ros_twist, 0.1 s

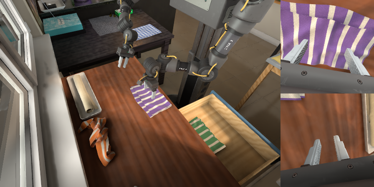R 466 -203 911, 47 16 -87, 88 -3 47, 31. L 408 62 860, 4 0 -100, -6 -100 0, 85. Camera 783 602 1606, -32 -57 -76, -86 51 -1

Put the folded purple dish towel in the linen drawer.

right_twist: {linear: {x: 0.000, y: 0.000, z: 0.000}, angular: {x: 0.00, y: 0.00, z: 0.00}}
right_gripper: {position: 0.031}
left_twist: {linear: {x: 0.004, y: -0.005, z: -0.005}, angular: {x: -0.02, y: 0.13, z: 0.16}}
left_gripper: {position: 0.087}
